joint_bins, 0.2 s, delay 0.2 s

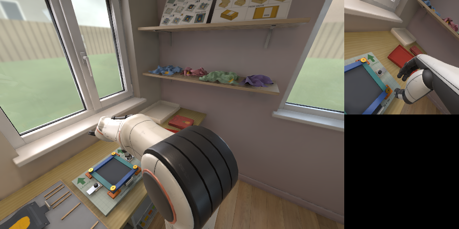R joints 2 -3 118 -56 58 62, 559 -113 974, 0 0 -100, 55 -84 0, 37, tips 21 37 176, 34 95 178, 9 96 178, -14 57 94, -30 56 85. Torso joints 428. Base. Camera 8 95 1521, 64 -59 -49, -68 -73 0

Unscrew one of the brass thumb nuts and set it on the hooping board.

128 128 128 128 128 128 70 128 128 128 128 128 128 128 128 128 128 128 128 128 128 128 112 128 128 128
